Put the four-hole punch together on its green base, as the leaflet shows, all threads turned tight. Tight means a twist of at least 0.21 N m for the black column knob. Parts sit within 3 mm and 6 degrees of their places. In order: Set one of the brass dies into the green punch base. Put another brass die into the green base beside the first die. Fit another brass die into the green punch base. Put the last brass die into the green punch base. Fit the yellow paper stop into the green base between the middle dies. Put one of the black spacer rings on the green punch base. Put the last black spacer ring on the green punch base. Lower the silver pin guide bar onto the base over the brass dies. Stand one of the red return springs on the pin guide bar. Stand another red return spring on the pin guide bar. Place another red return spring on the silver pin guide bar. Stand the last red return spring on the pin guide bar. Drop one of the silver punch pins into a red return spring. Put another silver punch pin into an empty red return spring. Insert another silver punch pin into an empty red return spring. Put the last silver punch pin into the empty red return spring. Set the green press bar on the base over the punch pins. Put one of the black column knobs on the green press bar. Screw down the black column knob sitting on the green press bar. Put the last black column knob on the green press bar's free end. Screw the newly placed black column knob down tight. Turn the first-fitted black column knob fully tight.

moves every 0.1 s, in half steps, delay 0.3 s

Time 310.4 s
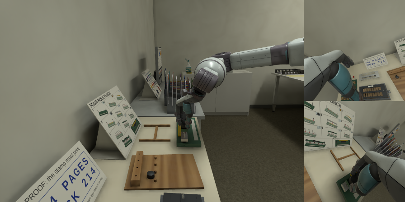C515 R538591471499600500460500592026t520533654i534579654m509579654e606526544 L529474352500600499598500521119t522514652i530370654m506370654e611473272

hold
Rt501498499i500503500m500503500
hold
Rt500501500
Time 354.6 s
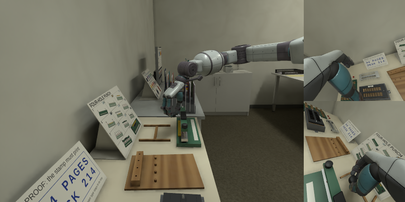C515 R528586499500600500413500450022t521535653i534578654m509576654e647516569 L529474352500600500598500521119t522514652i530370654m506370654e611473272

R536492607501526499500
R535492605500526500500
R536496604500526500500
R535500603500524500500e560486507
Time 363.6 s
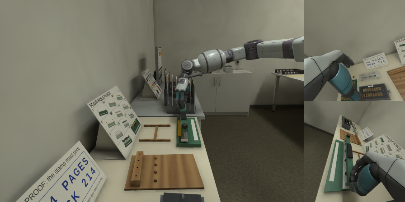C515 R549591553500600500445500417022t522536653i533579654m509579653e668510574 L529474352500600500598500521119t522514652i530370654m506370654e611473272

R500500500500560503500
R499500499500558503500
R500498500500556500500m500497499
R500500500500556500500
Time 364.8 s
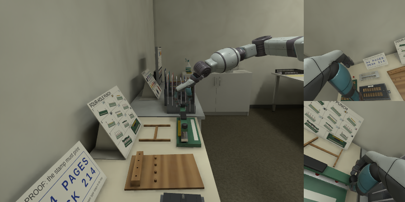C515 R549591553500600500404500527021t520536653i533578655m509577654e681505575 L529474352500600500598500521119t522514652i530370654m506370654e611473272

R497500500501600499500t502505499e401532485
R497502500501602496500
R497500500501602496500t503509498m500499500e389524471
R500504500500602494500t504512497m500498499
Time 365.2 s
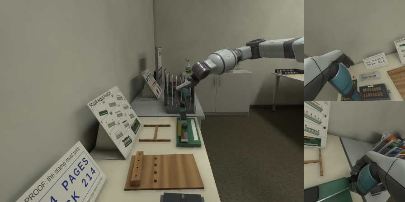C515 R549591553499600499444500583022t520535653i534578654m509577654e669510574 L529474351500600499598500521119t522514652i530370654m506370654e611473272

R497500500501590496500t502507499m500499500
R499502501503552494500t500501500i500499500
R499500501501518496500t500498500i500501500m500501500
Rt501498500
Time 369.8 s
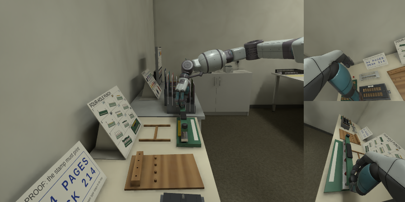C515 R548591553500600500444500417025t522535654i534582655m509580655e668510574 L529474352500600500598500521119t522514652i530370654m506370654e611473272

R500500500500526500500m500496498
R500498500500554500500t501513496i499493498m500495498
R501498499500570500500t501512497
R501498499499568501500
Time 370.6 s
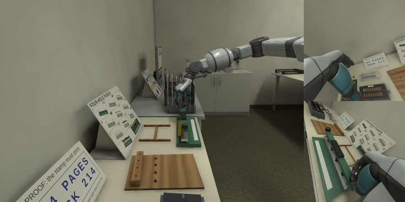C515 R549592553501600500414501450020t520538652i534579654m509578653e677506575 L529474352500600500598500521119t522514652i530370654m506370654e611473272

R499498499500554503500t503513497i499495499m500496499
R499498499501556501500
R497498500501556501500
R497498500500562500500
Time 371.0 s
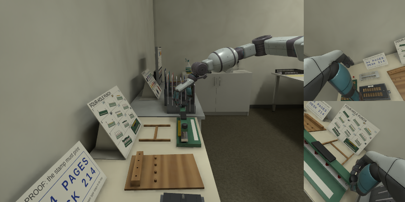C515 R549592553501600500400501492020t520537653i534579654m509577653e681504575 L529474352500600500598500521119t522514652i530370654m506370654e611473272

R497498500500570500500
R497498500503576500500
R497498500503588500500t504512497m500497499
R496498502501604499500
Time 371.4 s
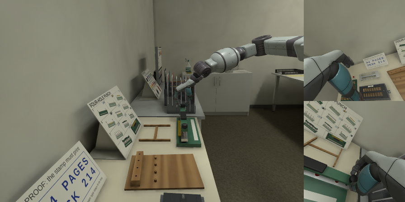C515 R549592553500600499406501535020t520537653i534578654m509577654e681504575 L529474352500600499598500521119t522514652i530370654m506370654e611473272

R496498502501612499500i499496499m500498499e395542485
R496498502501614499500t504512497
R496498502501616496500
R496500502500616494500t504512497i500497499e383538463
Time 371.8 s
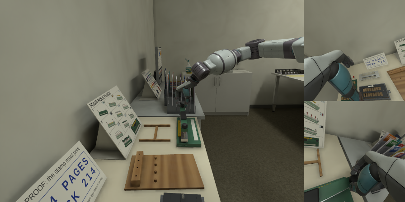C515 R549592553499600499449501586021t521536653i534578654m509576654e670509575 L529474351500600499598500521119t522514652i530370654m506370654e611473272

R496498502503586494500t502505499i500499500m500499500
R496498502503540494500t500499500i500501500m500500501
R499500501501510496500m500500499
R500500503t501499500i500501500m500500499
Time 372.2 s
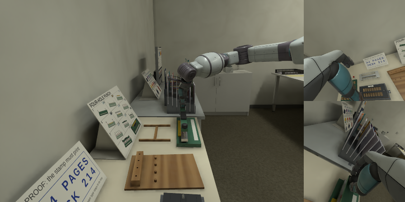C515 R549591553498600499527502596021t520536653i533578654m509577654e649517570 L529474351500600499598500521119t522514652i530370654m506370654e611473272

Rt501500500i500502500m500501499
Rt501499500i500502500m500502500
Rt502495500i500506500m500507500
Rt502494500i500506500m500509501
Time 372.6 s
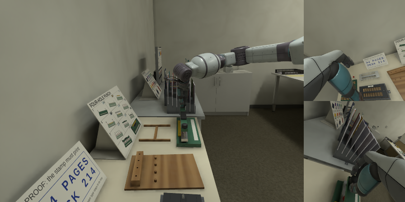C515 R549591553499600500536500593025t519533653i533579654m509578653e644519568 L529474352500600499598500521119t522514652i530370654m506370654e611473272

Rt502496500m500506501
Rt501500500
R500500500500472500500
R500500500500428500500
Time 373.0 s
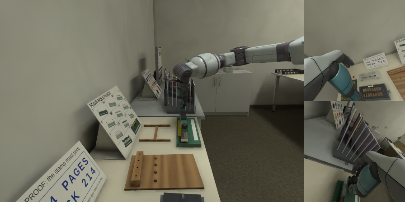C515 R548591553500600500536500593037t521528653i533585654m509586654e643519567 L529474351500600500598500521119t522514652i530370654m506370654e611473272

R501498501501398501500
R504496501501386501500
R504498501500384503500
R503498500499384501500
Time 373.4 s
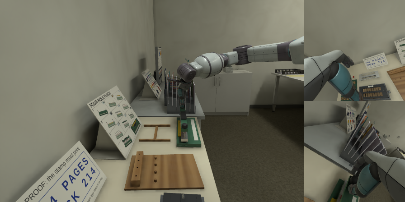C515 R548592553501600500504500600037t521529653i533586654m509587654e648517569 L528475351501600500598500521119t522514652i530370654m506370654e611473272

R500498500499394501500
R499498501499408504500e577470510
R501500501497418503500
R503498503497428503500
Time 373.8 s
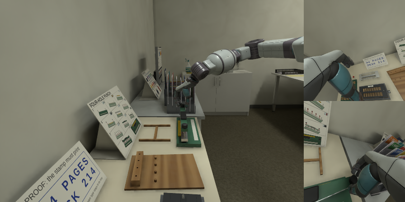C515 R549592553502600501436500577037t521529653i533586654m509587654e669509574 L529474352500600500598500521119t522514652i530370654m506370654e611473272

R500498503497438503500
R500500503497442503500
R499500501497444500500
R500498503497446500500
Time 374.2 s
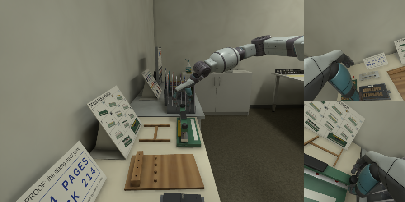C515 R549592553501600502402501521037t521529653i533586654m509587654e680505575 L529474352500600500598500521119t522514652i530370654m506370654e611473271

R499498501499446501500
R499500501499446501500
R499500501497446500500
R499500501499442499500
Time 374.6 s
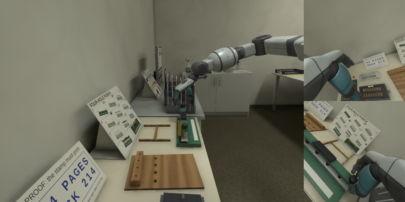C515 R549591553501600501402501481037t521529653i533586654m509587654e681504575 L529474352500600500598500521119t522514652i530370654m506370654e611473272

R499500501500434500500
R497500500500428500500
R499500499499438499500
R499500499499464499500
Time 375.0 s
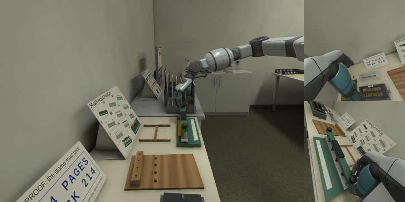C515 R549591553500600501418500443037t521529653i533586654m509587654e677506575 L529474352500600500598500521119t522514652i530370654m506370654e611473272

hold
hold
Rt500503500i500499500m500497500
Rt500505500i500496500m500495500
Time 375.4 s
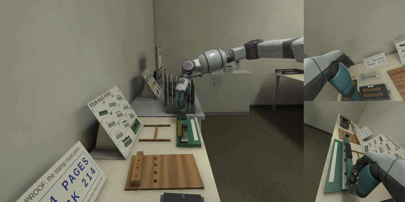C515 R548592553499600500443500418037t521529653i533586654m509587654e669510574 L529474352500600499598500521119t522514652i530370654m506370654e611473272

Rt500505500m500495500
Rt500504500i500496500m500495500
Rt500504500i500496500m500496500
hold
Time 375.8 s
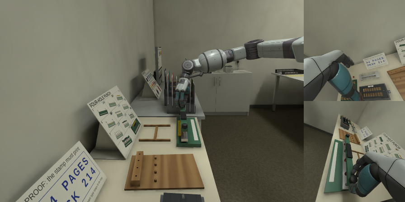C515 R549591553500600500443500418031t522532653i533584654m509583655e668510574 L529474352500600500598500521119t522514652i530370654m506370654e611473272

Rt500501500i500501500m500500499
Rt500505499i500499500m500498499
Rt501510497i499497499m500496498
Rt501511497i499496499m500495499
R500498500500512500500t501507498i500498499m500497499
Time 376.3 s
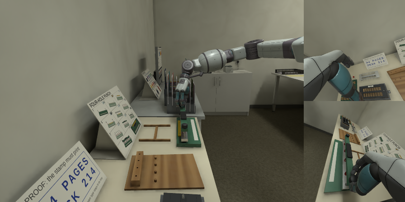C515 R549591553500600500443500418025t522535653i533581654m509579654e668510574 L529474352500600500598500521119t522514652i530370654m506370654e611473272

R500498500500538500500t500508498i500496499m500496499
R500498500500562500500
R501498499500570500500t501509498m500496499
R501498499499564501500t501511497i499495499m500495498
R500500500500558503500t502512497
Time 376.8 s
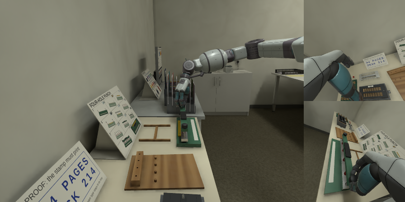C515 R549592553500600500434500425022t522537653i534580654m509578654e671509575 L529474352500600500598500521119t522514652i530370654m506370654e611473272

R499500499500554503500i499494499m500494498
R499498499501554501500t502512497e518494501
R499498499500554500500
R499498499500554500500
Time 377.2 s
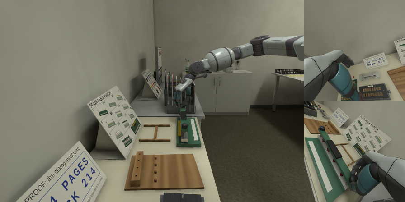C515 R549592553501600500407501464021t521537653i534580654m509577654e679504575 L529474352500600500598500521119t522514652i530370654m506370654e611473272

R499500499500554500500
R499498499501554501500t502511498i499496499m499496499
R499498499501562501500t502510498i499497499m499497499
R497500500500572500500
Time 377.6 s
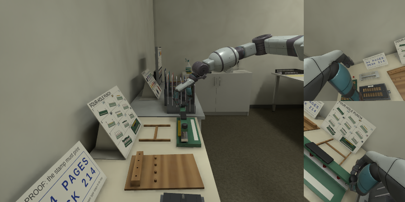C515 R549592553501600500400501502021t521537653i534579654m509577654e682503575 L529474352500600500598500521119t522514652i530370654m506370654e611473272

R497500500500580500500t502509498
R497500500501592499500t502508498i500498499m500498499
R496500502501606499500
R496500502503614497500t502508498
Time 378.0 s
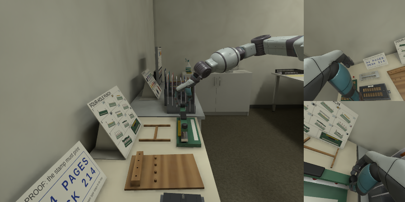C515 R549591553500600499411500545021t521536653i533579654m508577654e679504575 L529474352500600500598500521119t522514652i530370654m506370654e611473272

R497500500501614496500t503511498e386550474
R496500502501614496500t504513497i500498500m500497499
R496498502501610496500t503511498m500498499
R499500501503574494500t502504499i500499500m500499500
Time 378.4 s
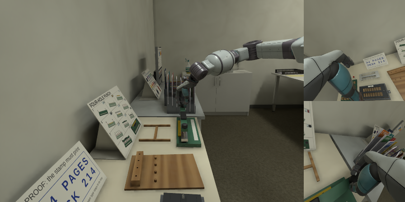C515 R549591553498600498464501593022t520535653i533578654m508576654e663513573 L529474351500600499598500521119t522514652i530370654m506370654e611473272

R499500501503530494500t501500500i500501500m500501500
Rt501499500
Rt501499500i500502500
Rt501499500i500502500m500501500
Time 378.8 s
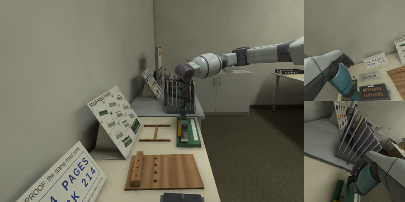C515 R549591553498600499531501595022t519535653i534578654m508577654e645520568 L529474351500600499598500521119t522514652i530370654m506370654e611473272

Rt501498500i500504500m500503500
Rt502495500i500506500m500508500
hold
R500500500t501498500
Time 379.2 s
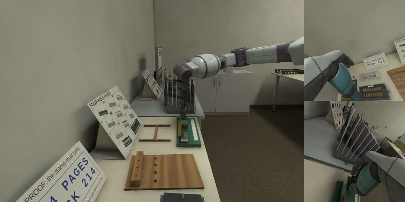C515 R549591553499600500536500593026t519532653i534580654m508578654e644521568 L529474352500600500598500521119t522514652i530370654m506370654e611473272

Rm501503501
Ri500501501
hold
hold
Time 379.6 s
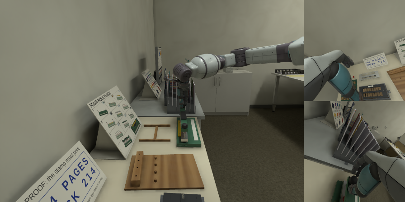C515 R549591553500600500536500593037t521528653i534585654m508585654e644521567 L529474352500600500598500521119t522514652i530370654m506370654e611473272

R500500500500454500500
R500500500500408500500
R504498501501388501500
R504498501500386503500
R503498500499386501500
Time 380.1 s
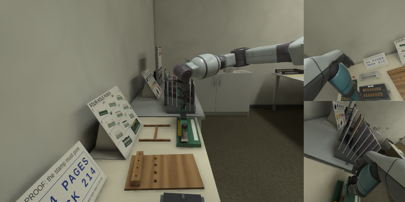C515 R548591553500600500534500594038t521529653i534587655m509587655e646520568 L529474351500600500598500521119t522514652i530370654m506370654e611473272

R501498501499388501500
R501498501500400503500
R501498501499410504500e568468507
R501500501497420503500
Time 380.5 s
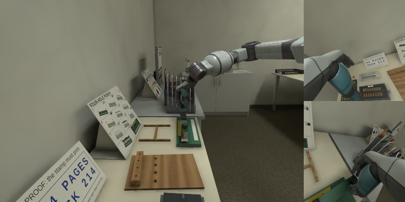C515 R549591553501600501447500585038t521529653i534586655m509587655e666511574 L529474352500600500598500521119t522514652i530370654m506370654e611473272

R500500503496432502500
R503502503496442502500
R500500503497446503500
R500500503499446501500
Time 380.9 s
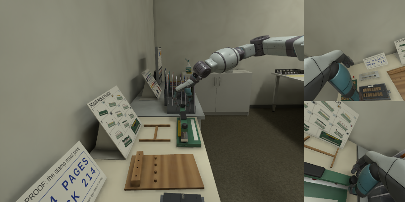C515 R548591553501600502406500533038t521529653i534586655m509587655e679504575 L529474351500600500598500521119t522514652i530370654m506370654e611473271

R500500503499446501500
R499498501499446501500
R499498501500446500500
R499500501499446499500
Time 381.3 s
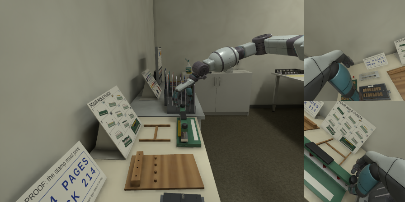C515 R549592553500600501400501492038t521529653i534586655m509587655e681503575 L529474352500600500598500521119t522514652i530370654m506370654e611473272

R499502501499440499500
R499500501499432499500
R499500499499428499500
R500500500499448499500
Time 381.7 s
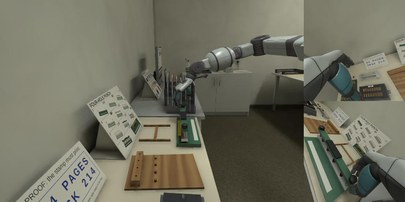C515 R549591553500600501411500455038t521529653i534586655m509587655e678504575 L529474352500600500598500521119t522514652i530370654m506370654e611473272

R500500500499476499500
hold
R500498500500500500500t500502500i500498500m500498500
Rt500506500i500494500m500495500
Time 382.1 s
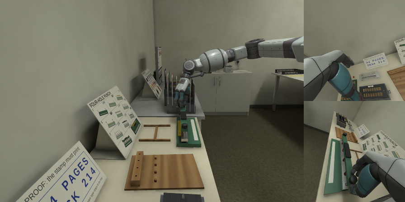C515 R549591553499600500440500420038t521529653i534586655m509587655e669509575 L529474352500600499598500521119t522514652i530370654m506370654e611473271

Ri500494500m500494500
Rt500506500i500494500m500494500
Rt500505500m500496500
Rt501504499i500496499m500497499
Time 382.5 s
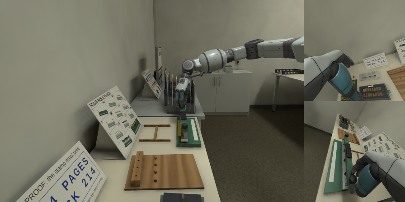C515 R549591553499600500442500419034t521530653i534585655m509585655e669509574 L529474351500600500598500521119t522514652i530370654m506370654e611473272

Rt501509497i499495498m500497498
Ri499494498m500497498
hold
R500500500500522500500t501510498m499497499
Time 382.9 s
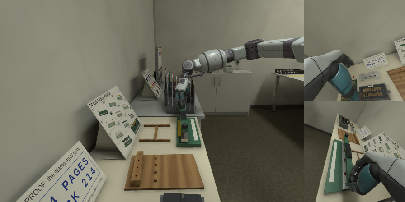C515 R548591553500600500442500419023t521535653i534580655m509579655e669509574 L529474352500600500598500521119t522514652i530370654m506370654e611473272

R500500500500550500500i499494499
R503498500500568500500t501512497i499493498m500497499
R501498499500568500500t502512497i499492498m500496499
R500500500499560501500
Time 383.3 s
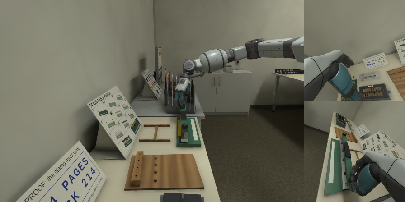C515 R548592553500600500433500426021t521537653i534579655m509578653e670509575 L529474352500600500598500521119t522514652i530370654m506370654e611473272

R499500499500554503500t503511498m500496499
R499498499501554501500t503511497i498493498m500497499
R499498499501554501500t502510498i498494498m500498499
R499500499499554501500t502509498m500499500
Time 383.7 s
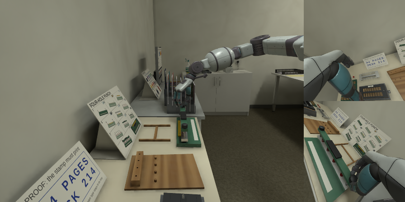C515 R549592553501600500407501464021t521537653i534579655m509577654e678504575 L529474352500600500598500521119t522514652i530370654m506370654e611473272

R500500500499554501500t502508498i499495499
R500500500500554500500
R499500499503556500500
R497500500501566501500m500499499
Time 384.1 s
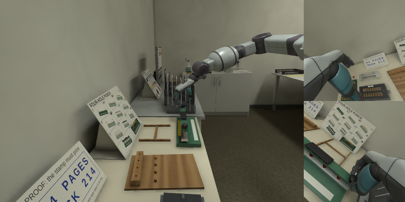C515 R549592553501600500400501497021t520536653i533578654m509577654e681501575 L529474352500600500598500521119t522514652i530370654m506370654e611473272

R497500500500576500500t503508498
R497500500501588499500t503507499i499496499
R497500500501600499500t503508499
R497500500501610499500t503510498
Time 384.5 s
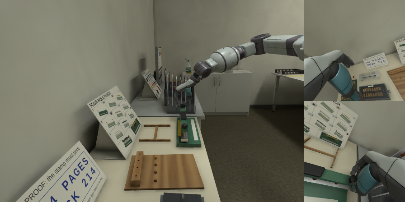C515 R549591553500600499411500545022t520535653i534578655m509577654e679502575 L529474352500600499598500521119t522514652i530370654m506370654e611473272

R497500500501614496500e395560480
R497500500501614496500t503509498
R496500502501620496500
R499500501503596494500t502505499i500498499m500500501
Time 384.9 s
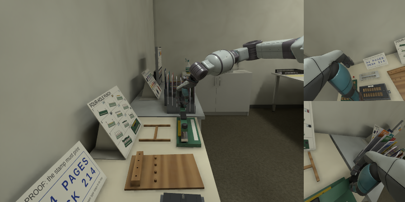C515 R549591553498600498464501593022t520535653i533578655m509577653e666511574 L529474351500600499598500521119t522514652i530370654m506370654e611473272

R499500501503550494500t500501500i500501500m500499500
Rt501500500m500500499
Rt501499500i500501500m500500499
Ri500502500m500501500
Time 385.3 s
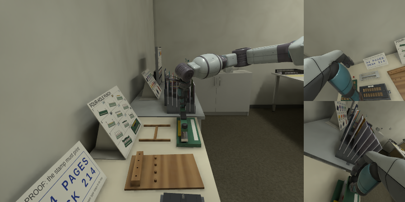C515 R549591553498600499530501595022t520535653i533577655m509578654e647521568 L529474351500600499598500521119t522514652i530370654m506370654e611473272

Rt501500500i500502500m500502500
Rt501497499i500505500m500505500
Rt502495499i500507500m500507500
Rt502495500m500506501
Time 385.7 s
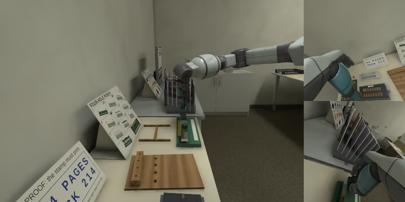C515 R549591553499600500536500593026t519532653i533579655m509578653e644522567 L529474352500600500598500521119t522514652i530370654m506370654e611473272

Rt501498500m500504501
R500500500500480500500t500501501
R500500500500438500500t500502500
R500500500500402500500
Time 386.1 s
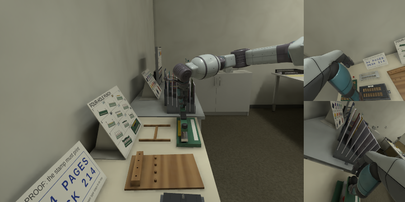C515 R548591553500600500536500593036t521528653i533585655m509585654e644522567 L529474352500600500598500521119t522514652i530370654m506370654e611473272

R503498500500388500500
R504496501500386503500
R503498500500386503500
R503498500499392501500
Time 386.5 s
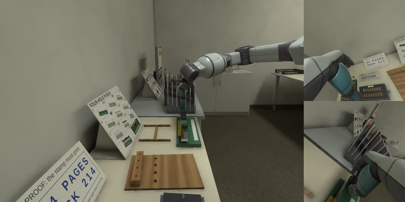C515 R548592553501600500488500599037t521529653i533587655m509586654e653518571 L528474351500600500598500521119t522514652i530370654m506370654e611473272

R501500501497404503500
R501498501497414503500e557466505
R501498501497424503500
R500498503497436503500
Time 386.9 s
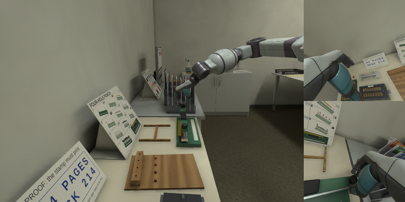C515 R549592553502600502421501561036t521529653i533587655m509586654e672507575 L529474352500600500598500521119t522514652i530370654m506370654e611473272

R500502503497444503500
R499500501496448502500
R500498503497448500500
R500500503499448501500
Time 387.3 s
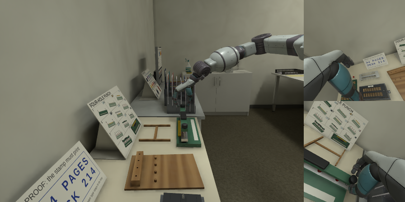C515 R549592553501600502401501513036t521529653i533587655m509586654e680502575 L529474352500600500598500521119t522514652i530370654m506370654e611472271

R499500501499448501500
R499500501499448499500
R499500501499446499500
R500502500499438499500
